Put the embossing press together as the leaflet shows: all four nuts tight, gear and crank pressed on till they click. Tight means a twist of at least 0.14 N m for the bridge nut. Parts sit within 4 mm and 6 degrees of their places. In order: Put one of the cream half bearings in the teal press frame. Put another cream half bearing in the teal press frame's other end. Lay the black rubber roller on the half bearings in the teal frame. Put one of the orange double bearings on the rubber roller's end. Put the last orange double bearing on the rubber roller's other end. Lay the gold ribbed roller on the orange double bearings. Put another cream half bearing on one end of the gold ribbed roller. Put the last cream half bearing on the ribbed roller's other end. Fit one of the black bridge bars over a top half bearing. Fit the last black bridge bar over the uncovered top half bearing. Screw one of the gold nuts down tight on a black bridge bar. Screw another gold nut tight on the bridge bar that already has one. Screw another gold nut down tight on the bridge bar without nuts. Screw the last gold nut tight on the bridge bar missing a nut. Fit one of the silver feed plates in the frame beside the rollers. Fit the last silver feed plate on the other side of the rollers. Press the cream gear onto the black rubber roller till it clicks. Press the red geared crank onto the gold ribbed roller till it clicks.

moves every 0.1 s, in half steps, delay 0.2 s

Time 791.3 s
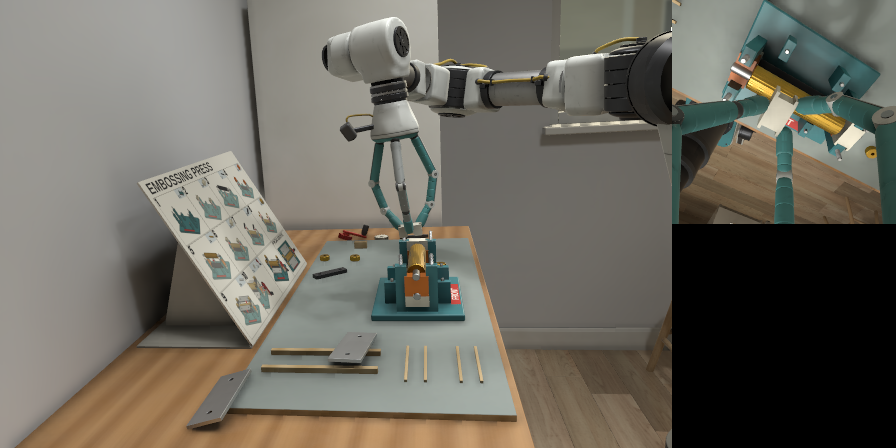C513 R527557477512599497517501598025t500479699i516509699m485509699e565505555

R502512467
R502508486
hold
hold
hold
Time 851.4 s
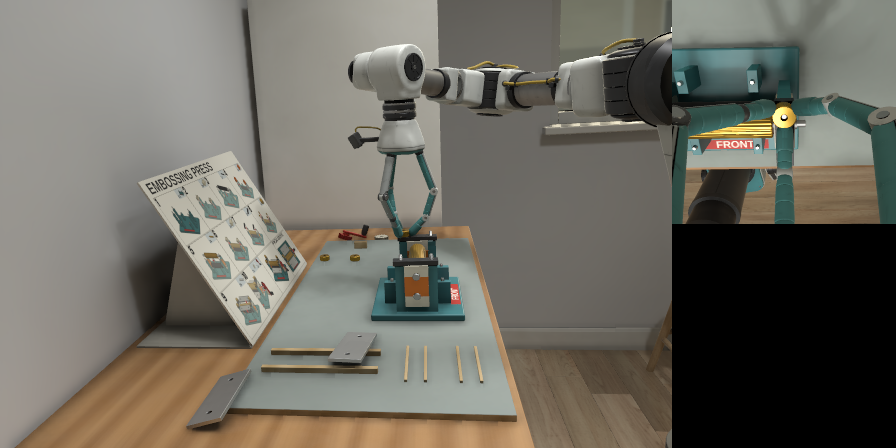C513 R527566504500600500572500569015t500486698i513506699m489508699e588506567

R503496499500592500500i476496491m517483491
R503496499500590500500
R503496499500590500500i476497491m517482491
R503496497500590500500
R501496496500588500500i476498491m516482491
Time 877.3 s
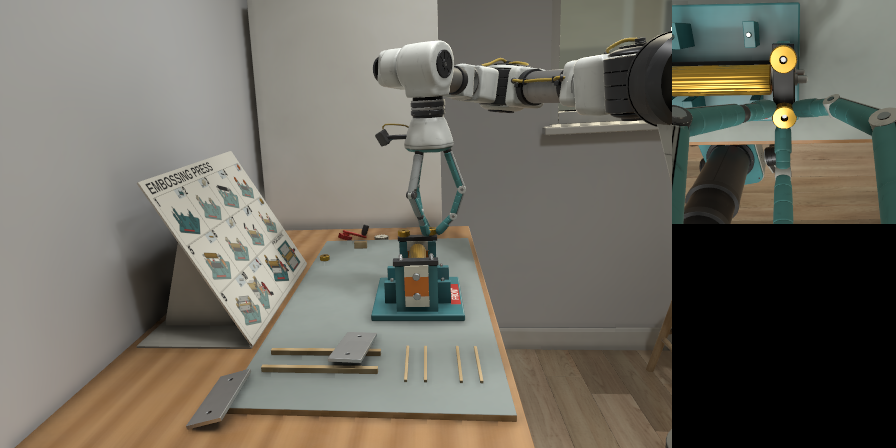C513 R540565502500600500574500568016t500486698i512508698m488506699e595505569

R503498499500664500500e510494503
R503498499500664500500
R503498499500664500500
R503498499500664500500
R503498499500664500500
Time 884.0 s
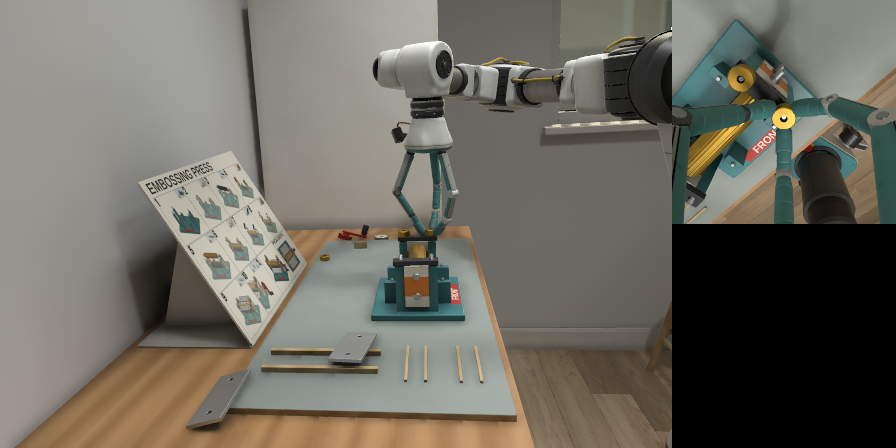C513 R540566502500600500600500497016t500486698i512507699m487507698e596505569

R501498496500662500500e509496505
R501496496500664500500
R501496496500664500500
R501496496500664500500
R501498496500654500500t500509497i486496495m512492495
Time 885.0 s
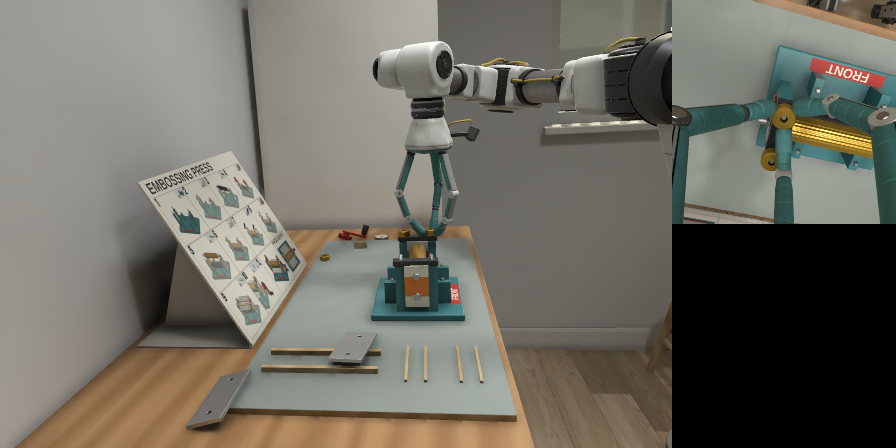C513 R540566502500600500454500411018t500485698i513507699m486508699e595505569

R501498496500500500500t500497500i502502500m498501500
Rt500499500
Rt500499500i502501500
R503498499500492500500t500498500i502501500m499501500
R503496499500450500500t500498501m498501501
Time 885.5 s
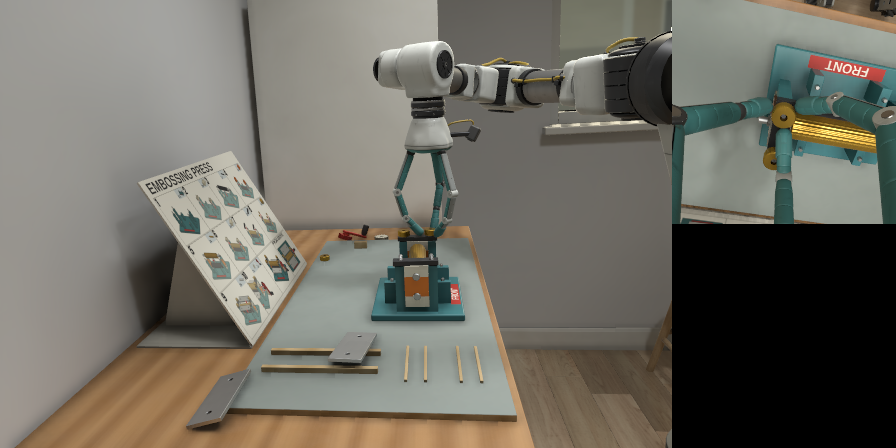C513 R540566502500600500452500412024t500481699i516509699m484509699e595505569

R503496499500402500500t500498501
R503498499500366500500e511496504
R503498499502348501500i501500500
R503498499502342501500
R503498497502338501500
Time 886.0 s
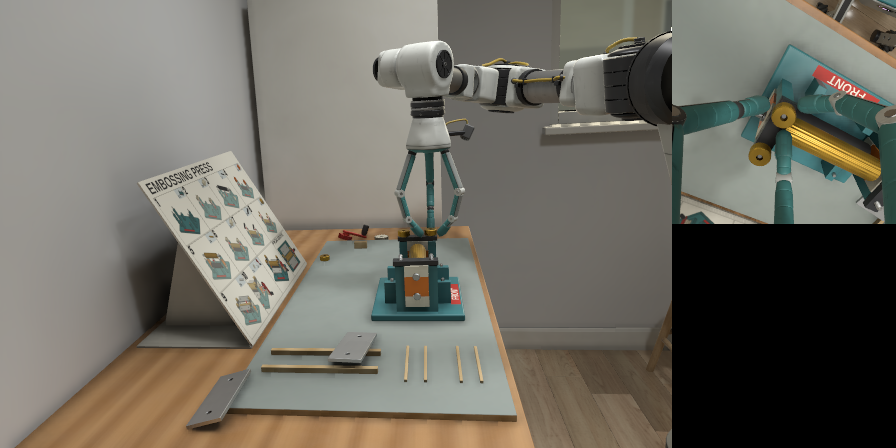C513 R540566502500600500490500400029t500479699i518510699m482510700e595505569

R503498497500338500500
R501498496500338500500
R501496498500338500500
R503498499502338501500e508496502
R501496498502338501500
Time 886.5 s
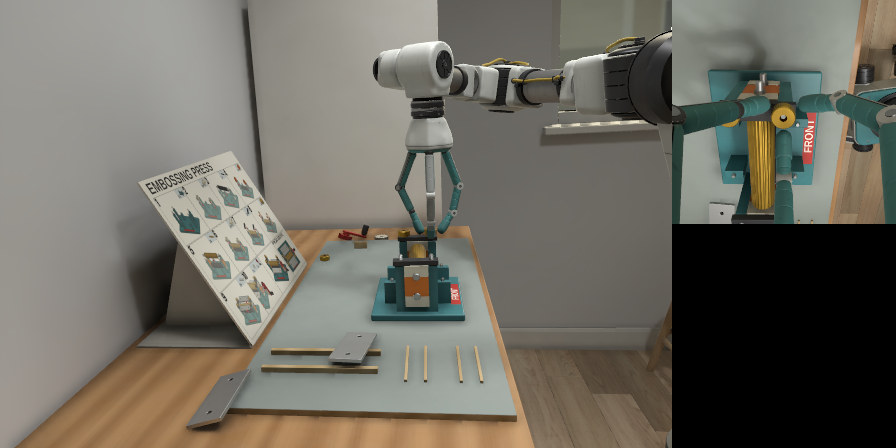C513 R540566502500600500584500446029t500479700i518510699m482510700e595505569

R503496497500338500500
R503498497500338500500
R503498499500338500500
R501498498499338502500
R501498498500338500500
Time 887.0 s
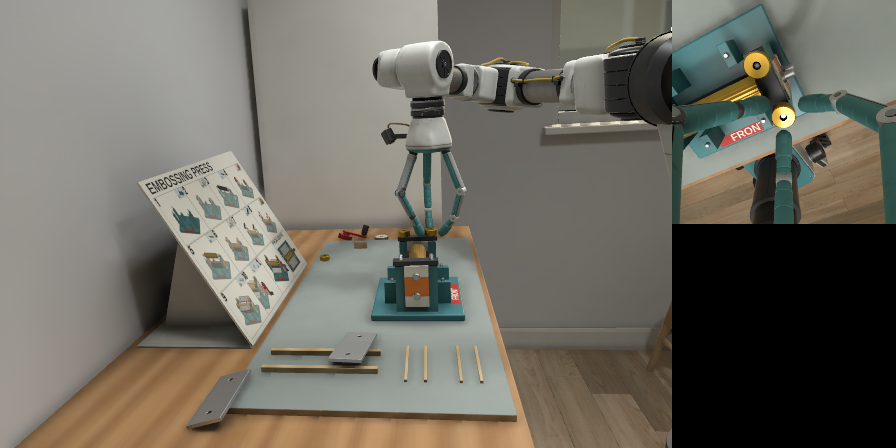C513 R540566502500600500586500552029t500479700i518510699m482510700e595505569

R503498497500338500500e510496503
R501498496500338500500
R501496496500338500500
R503498499500338500500
R503496499500338500500
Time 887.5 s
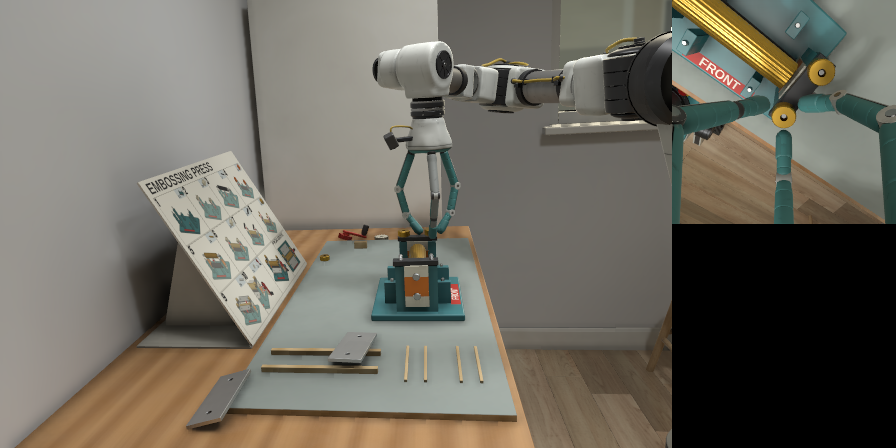C513 R540566502500600500492500600029t500479700i518510699m482510700e595505569

R503498499500338500500
R503498499500338500500
R501498498500336500500t500503500i498499500m503499500e508496502
R501498498502336501500t500505500i496498500m505497500
R501496496502346501500t500505500
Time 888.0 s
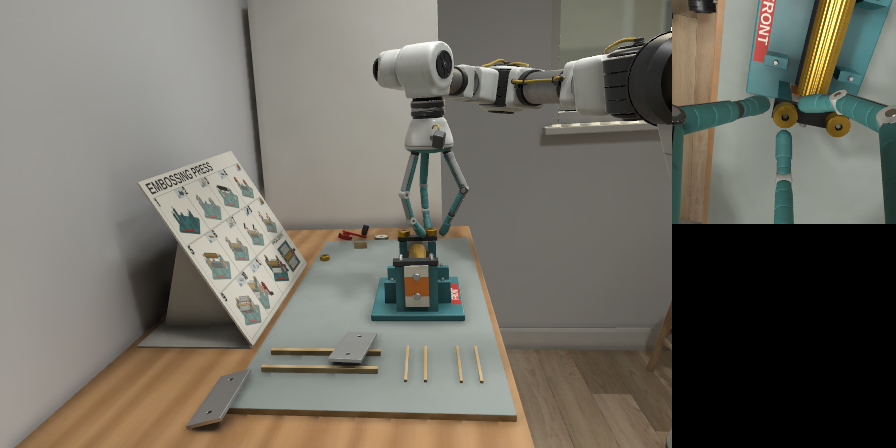C513 R540566502500600500407500537029t500479700i518510699m482510700e595506569

R503498497500388500500t500503500i496498500m503498500
R503498497500444500500t500503499i497498499m504498499
R503498499500522500500t500509497i491495497m511494496
R503498497500588500500t500511496i488493495m514493494
R501498496500632500500
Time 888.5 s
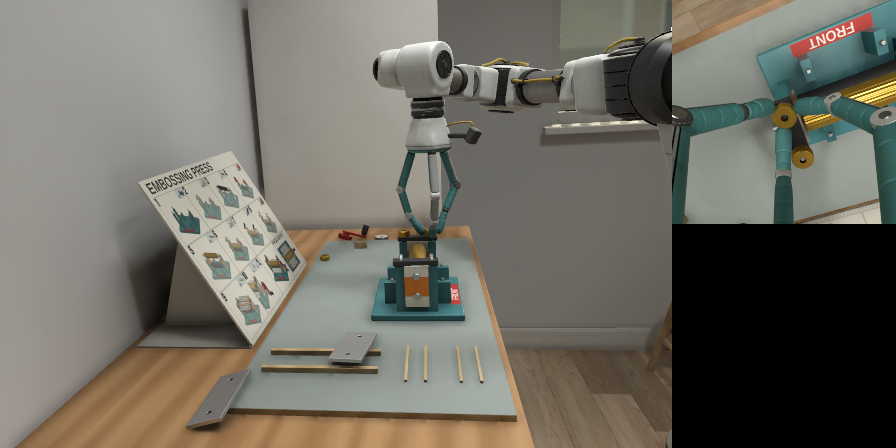C513 R540566502500600500413500450019t500484700i514508699m486508700e595505569

R501496496500654500500t500509497i487493495m512492495
R501496496499660502500t500509497i486493495m513491495
R501496496499662502500t500511496i484492494m515491494e511494504
R501496498500662500500t500513496i482491493m517490493
R501496498500664500500m518490493
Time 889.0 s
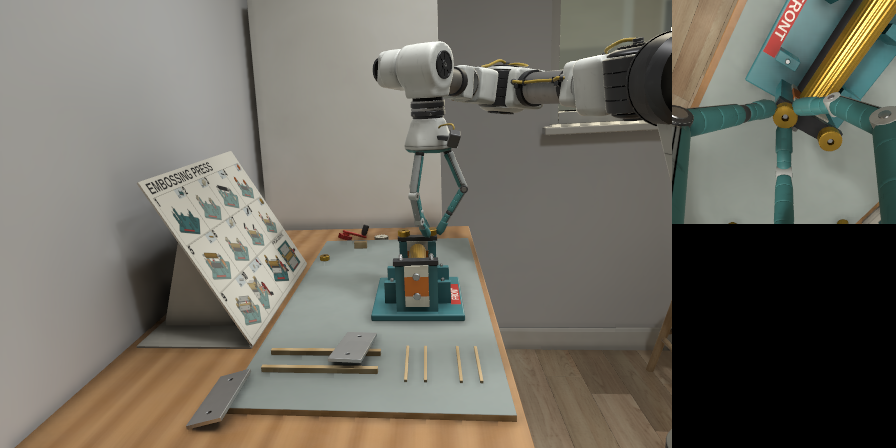C513 R540566502500600500404500527016t500486699i513507699m488507699e595506569

R501496498500664500500m517491493
R501496498500664500500
R501496498499664502500
R501496498499664502500
R503496499500664500500e511494504
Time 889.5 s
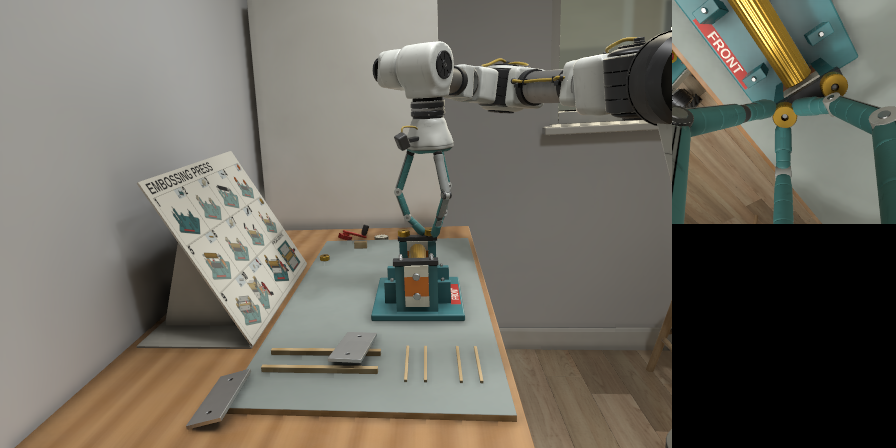C513 R540566502500600500482500598016t500486699i513507698m488506699e595505569

R503496499500664500500
R502496501500662500500
R502496501500662500500
R502496501500662500500
R503496499500664500500
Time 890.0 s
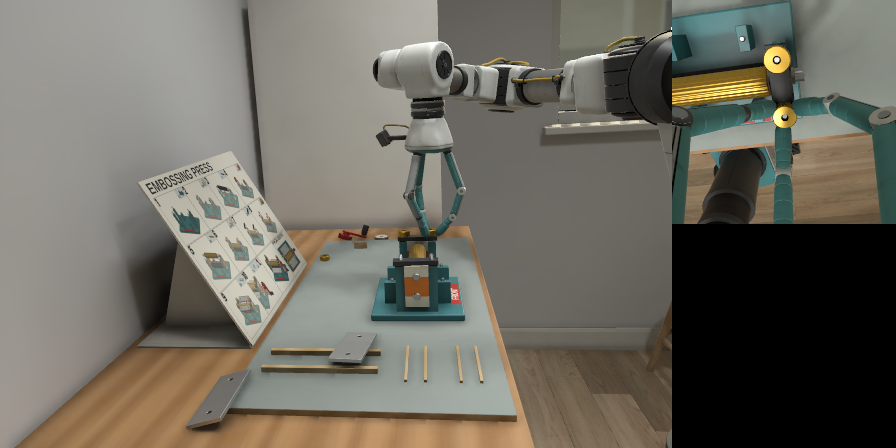C513 R540566501500600500581500559016t500486699i513507698m488506699e596505569

R503496499500664500500
R504496499500664500500m518492493e508496502
R504496499500664500500
R504496499500664500500
R504496499498664499500
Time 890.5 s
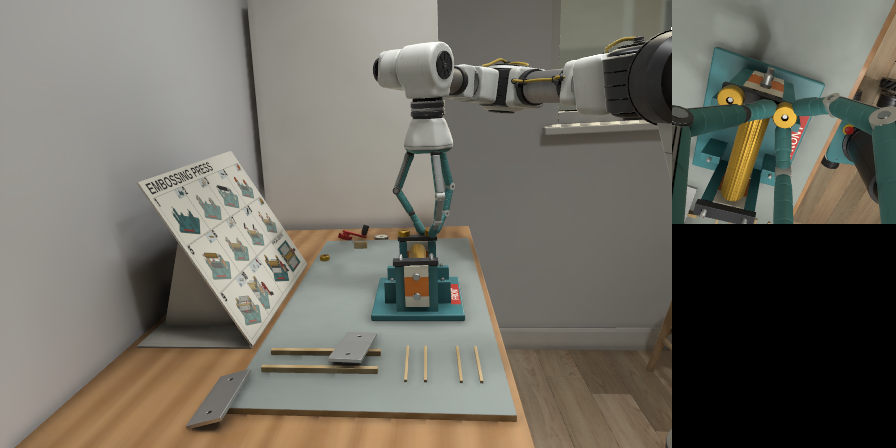C513 R539566502500600500589500454015t500486699i513507698m488506699e596505569

R505496497498662499500
R505496497498662499500
R503496497501654498500t500510497i486493495m514494495e503498503
R503496497501610498500t500503499i495498499m505497499
Rt500499500i500501500m499499500
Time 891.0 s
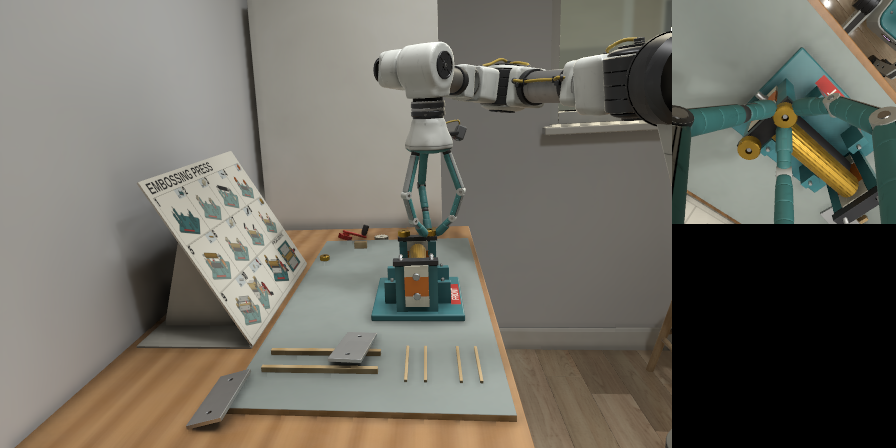C513 R539566502499600500497500400016t500486699i513507699m488507699e596505570

R501496496500522500500t500498500i500503500m498498500
Rt500498500i501503500m497498500
Rt500498500i501503500m498499500
Rt500497500i503502500m497500499
Ri502501500
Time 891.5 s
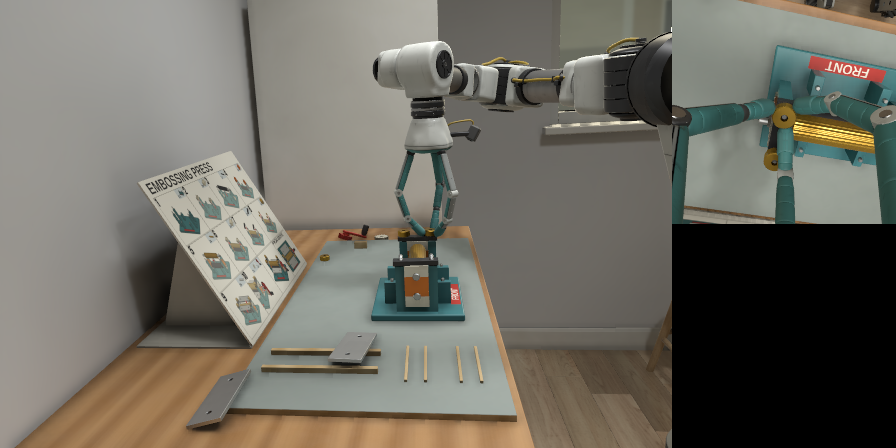C513 R540566502500600500452500413020t500484699i515508699m486509700e595505569

Rt500497500i501501500m497501500
R503498499500492500500i501501500
R503498499500450500500t500498501m498501501
R503498499500402500500m499501500
R501498496500364500500
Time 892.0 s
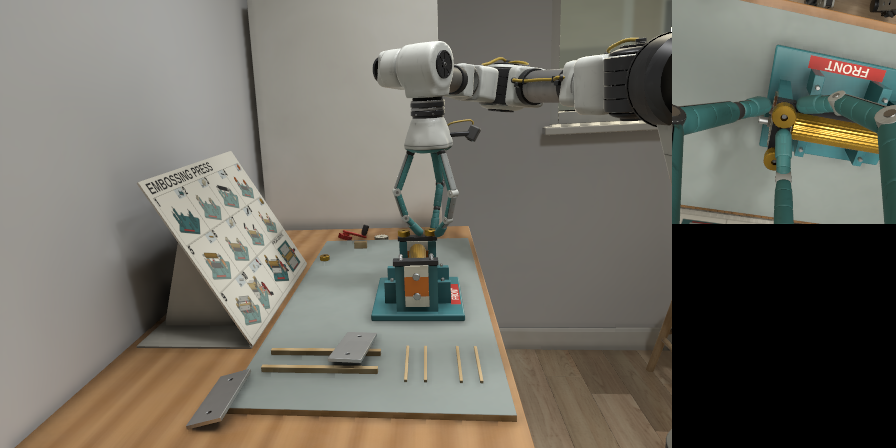C513 R540566502500600500452500412027t500480699i517510699m483509699e595505569

R501498496500348500500
R501498496502342501500e506496502
R503498499501338503500
R503496499501338503500
R503498499500338500500
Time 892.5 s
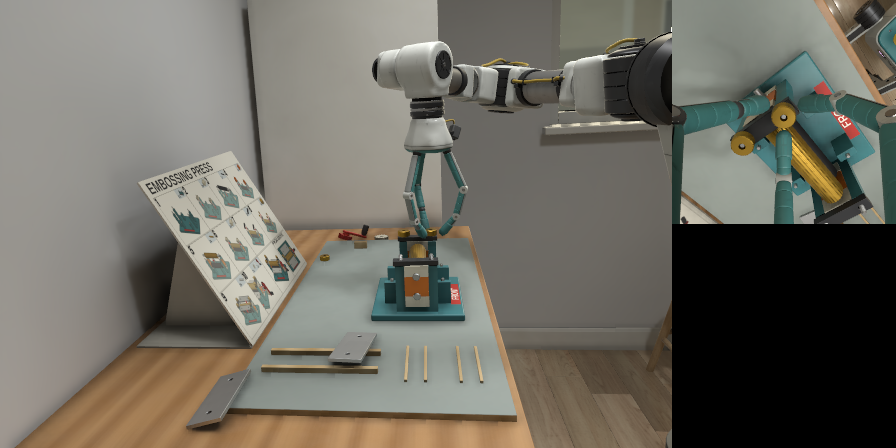C513 R540566502500600500533500405029t500479700i518510699m482510699e595505569

R503498499500338500500
R501498496500338500500
R501498496502336501500
R503498497502336501500e506496502
R501498496502336501500
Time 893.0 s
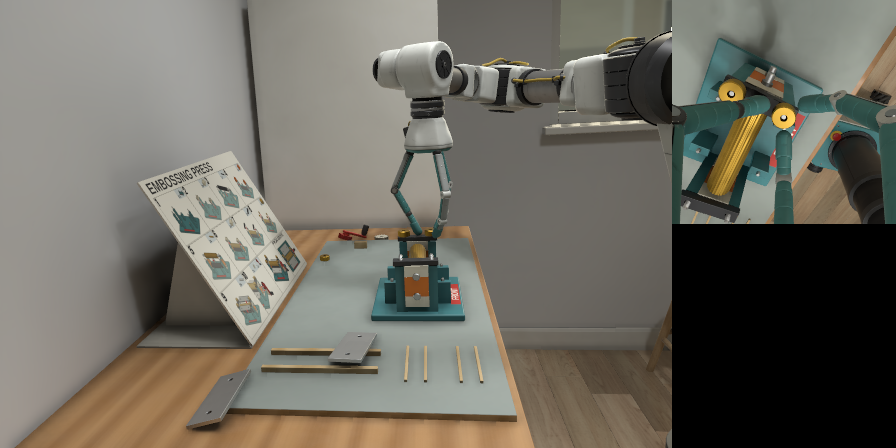C513 R540566502500600499599500487029t500479700i518510699m482510699e596505569

R503498499500338500500t500499500
R503496499500338500500
R503498499500338500500
R501496498500338500500
R501498496500338500500
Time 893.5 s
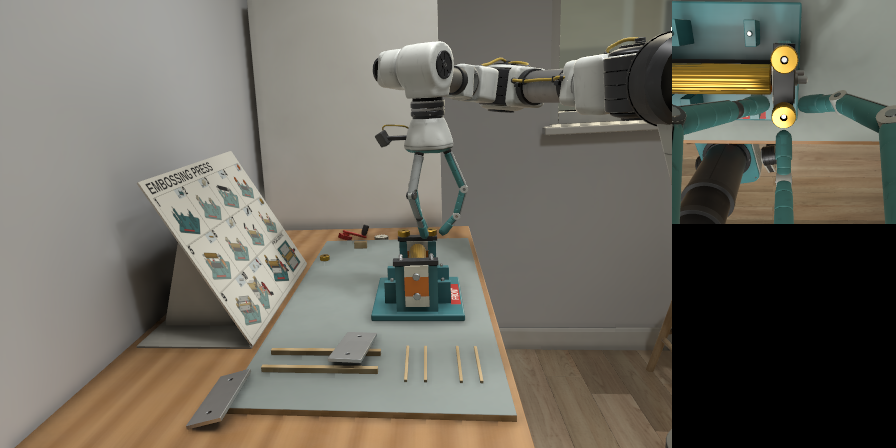C513 R540566502500600500555500584030t500478700i518510699m482510699e595505569

R501498496500338500500
R503498497500338500500t500503500i499499501m502499501e510496503
R503496499500336500500t500505500i497498501m504498501
R503496499500344500500t500505500i496498500m504498500
R501498498500386500500t500501500i499499500m502499500
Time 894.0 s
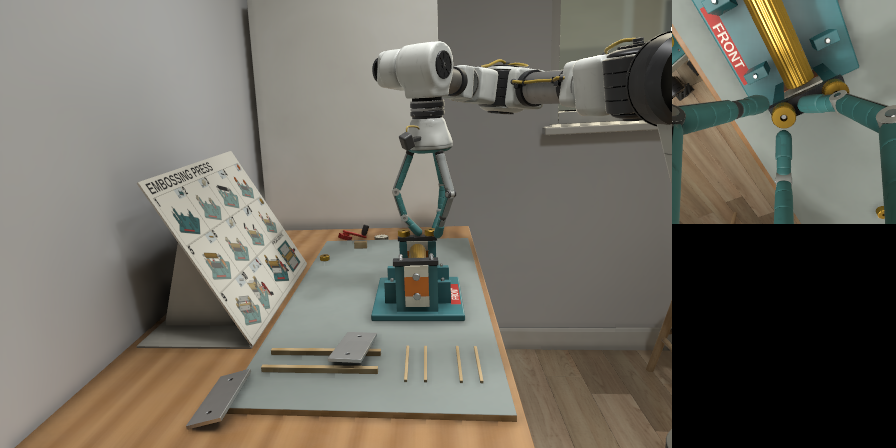C513 R540566502500600500449500586029t500479700i518510699m482510699e595506569

R501498498500442500500t500505499i493496498m507496498
R501498496500518500500t500510496i487492495m513492495
R503498497500582500500t500514495i483490493m517490493
R503498497500622500500t500512496m515491494
R503496499500642500500t500509497i487494495m512492495
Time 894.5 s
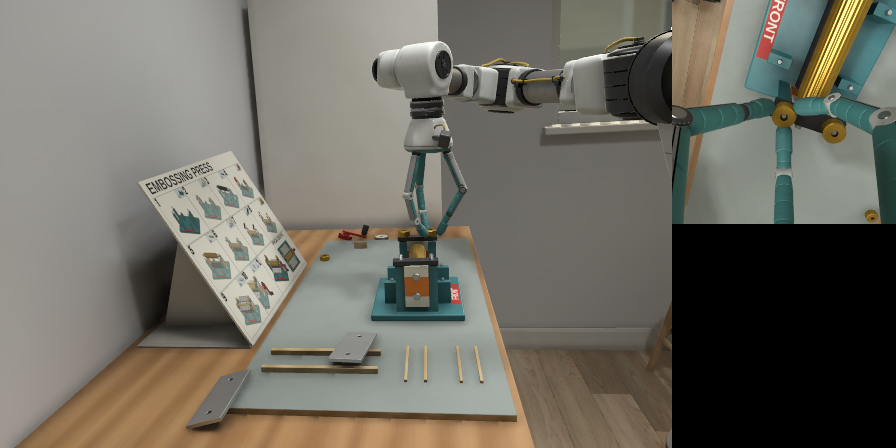C513 R540566502500600500407500537017t500485699i514508699m488507699e595505569

R503496499500646500500e511494504
R503496499500650500500t500510497i485494495m513490495
R503496497500650500500t500512496i483493493m515489493
R501496496500650500500t500510497i485495495m511490495
R501496496500650500500
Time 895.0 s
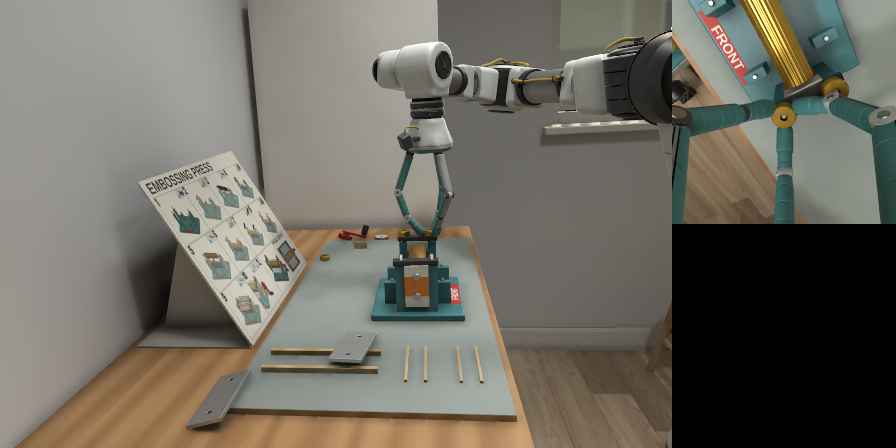C513 R540566502500600499472501596016t500486699i514506699m489508699e596505569

R501496498500650500500t500511496i485492494m513488494
R501496498500650500500t500513496i483491493m515487493
R501496498500650500500i482490493
R501496498500650500500e508494502
R501496498500650500500i483490493
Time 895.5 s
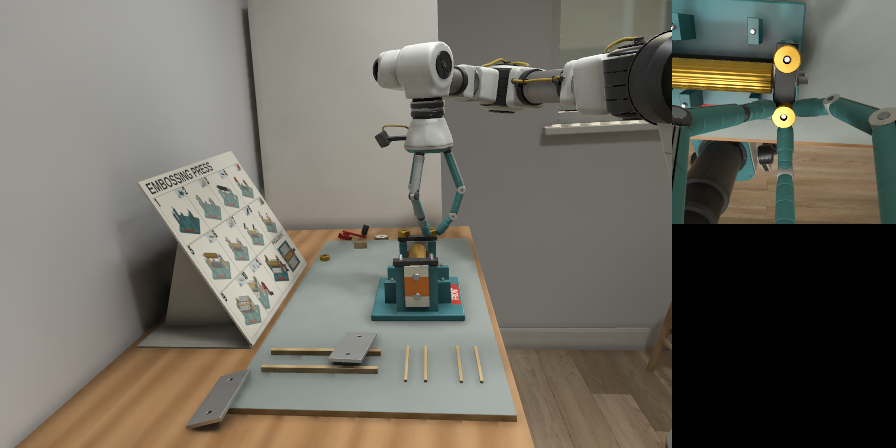C513 R540566502500600499568500574016t500486699i512508699m489508699e596505569

R501496498500650500500
R501496498500650500500i482493493m514484492
R503496499500650500500i481495493m512481492
R503496499500650500500
R503496499500650500500
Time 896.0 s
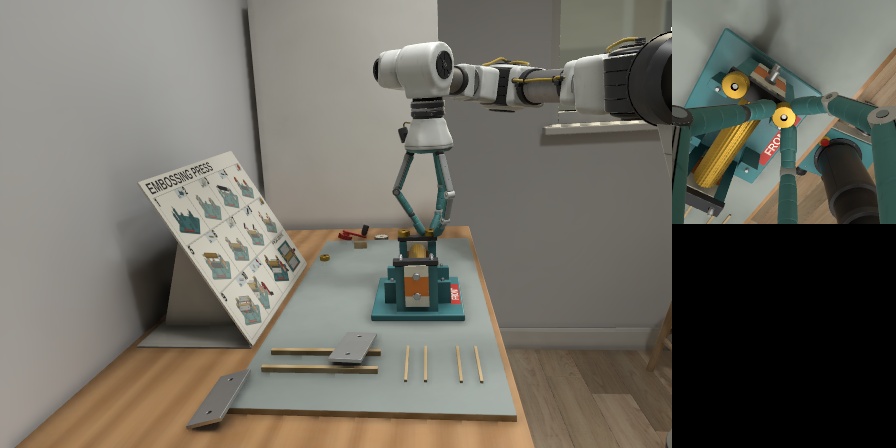C513 R540566502500600499598500480016t500486699i513505699m491510699e596505569

R503496499500652500500t500509497i487499496m506484495
R503496499501652498500t500510496i485498495m508482494e507494504
R503496499501652498500t500512496i482497494m510480493
R503496499498650499500t500514495i481495493m511478492
R503496499500642500500t500511497i486496496m508483495
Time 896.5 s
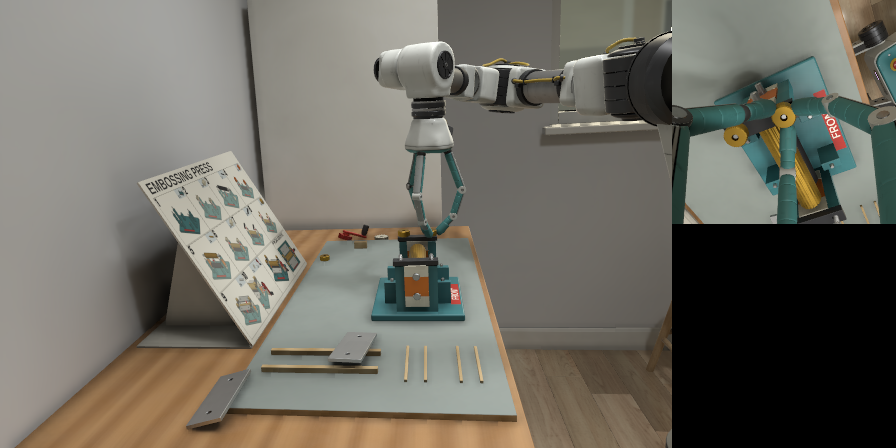C513 R540566502499600500533500406016t500485699i512507699m490510699e596505569

R498496499500602500500t500504499i496500499m502493498
R500496500500556500500t500499500i500504500m501501500
R501498498t500498500i500505500m499501500
Rt500497500i500505500m498500500
Rt500497500i501502500m498500500
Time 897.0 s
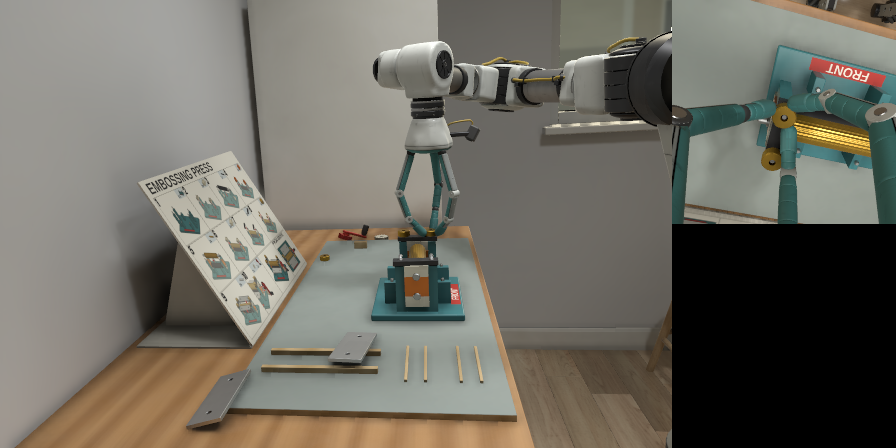C513 R540566502500600500454500411018t500485698i515503699m489512699e595505569

Rt500497500i502502500m498501500
Rt500499500
Rt500499500i502501500m496500500
hold
Rt500496500i503502500m495500500
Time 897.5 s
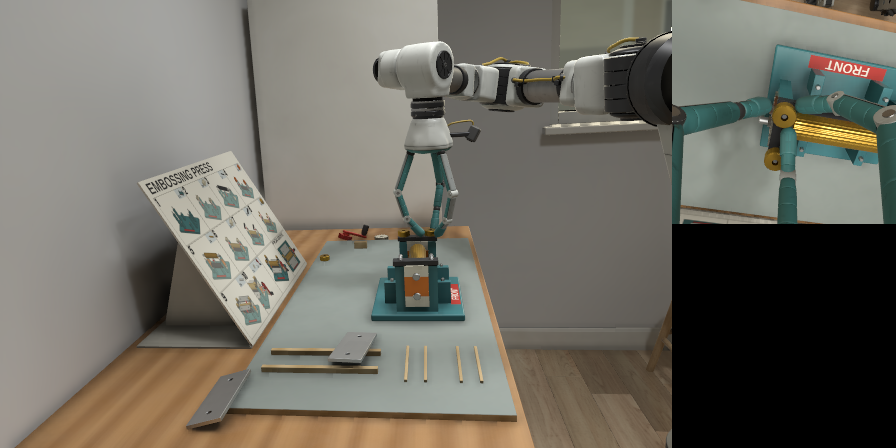C513 R540566502500600500451500413025t500481699i517509699m487512699e596505569

Rt500495501i504503500m494501500
Rt500495501
hold
Ri501501500
hold
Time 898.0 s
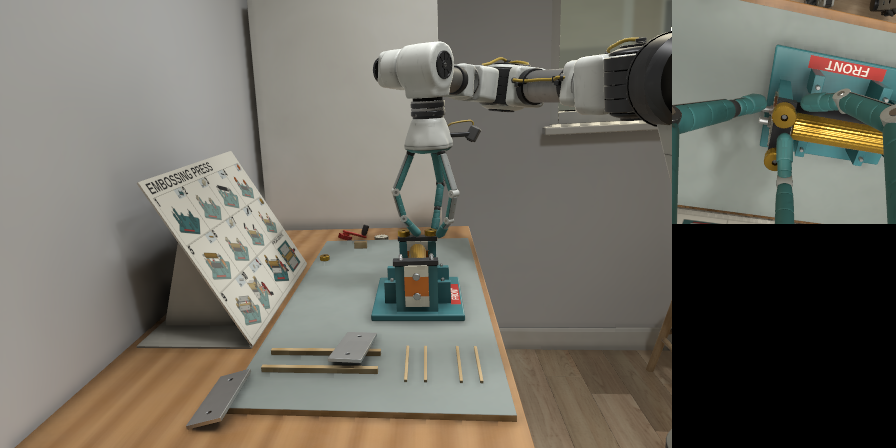C513 R540566502500600500451500413037t500475700i521512699m479513699e596505569

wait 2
Rt500504500i498498500m503498500
Rt500503499i497498499m503498499
Rt500501500i501500500m500499500
Rt500501500i500500501m500499500
Rt500507499i493496499m507496499
Rt500501500i498499500m501499500
hold
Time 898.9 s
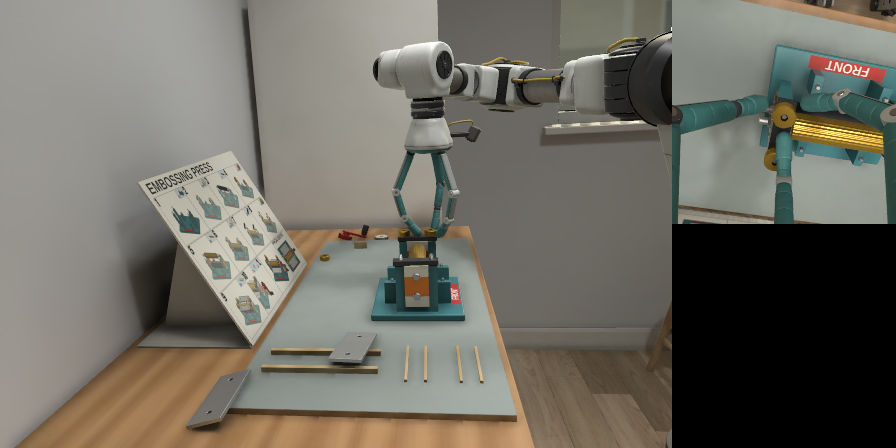C513 R540566502500600500451500413034t500477699i521512699m480511699e596505569

Rm497502501
Ri501501501
hold
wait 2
R501496498500452500500
R501496496500406500500
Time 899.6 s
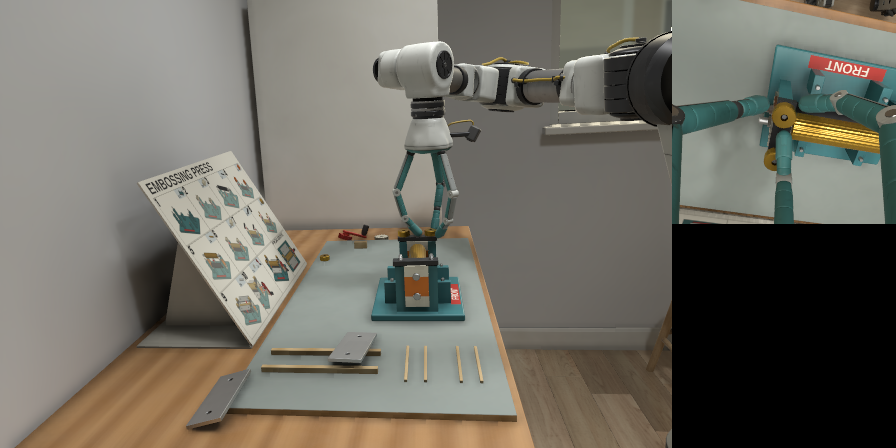C513 R540566502500600500451500413030t500479699i519511700m481511699e596505569

R503496497500368500500
R503498497502356501500
R503498499502350501500e508496502
R501496498502348501500
R501496498500348500500
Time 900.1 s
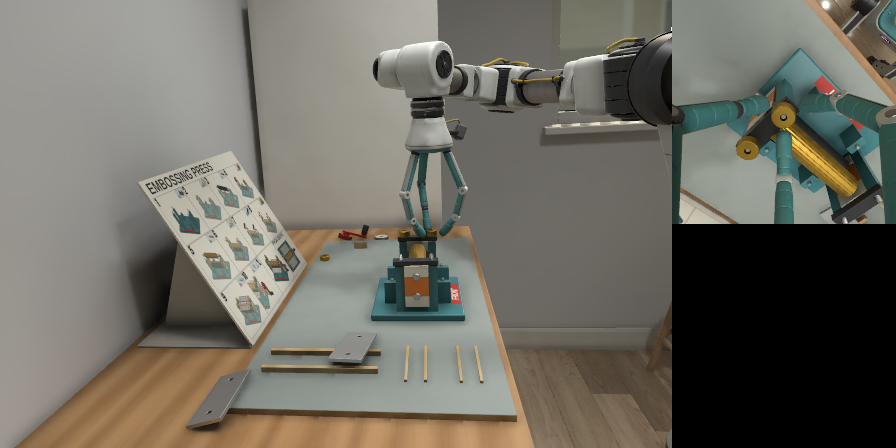C513 R540566502500600500518500402030t500479699i519511700m481511699e595505569

R501498496500348500500
R503498499500348500500
R503498499502348501500
R503498499502348501500
R503498497500348500500
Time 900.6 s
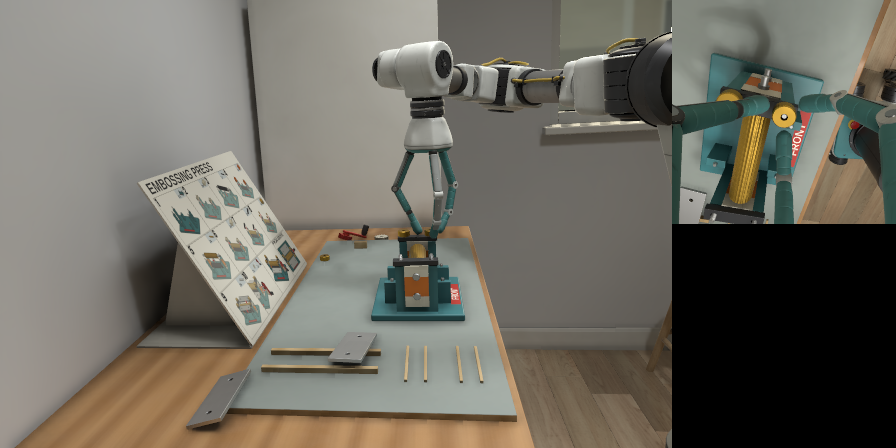C513 R540566502500600500594500466030t500479699i519511700m481511699e595505569

R501496496500346500500e508498502
R501498496500346500500t500502500i497498500m502499500
R501498498500348500500t500504500i495497500m504498500
R503498499500356500500t500504500m504498500
R503496499500394500500t500504500i496498500m504498500
